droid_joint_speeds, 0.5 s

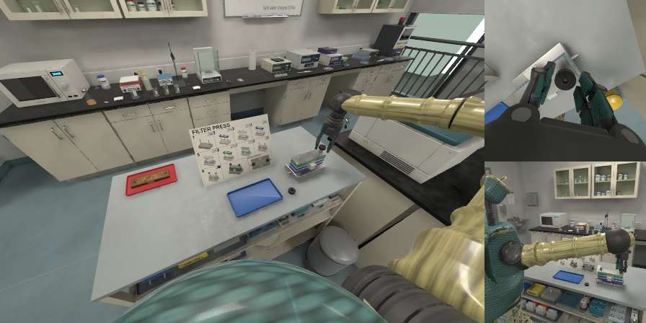R joints 137 69 30 97 -76 -74 -121, 682 -599 151, -1 0 -100, -67 -74 0, 46. Torso joints 685. Base. Head -14 44. Camera 130 -21 688, 70 -17 -70, -24 -97 0

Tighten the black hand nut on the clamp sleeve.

[-0.03, 0.01, 0.05, 0.00, -0.02, -0.03, -1.12, 0.59, -0.001, 0.000, 0.000, 0.000, 0.00, 0.00]
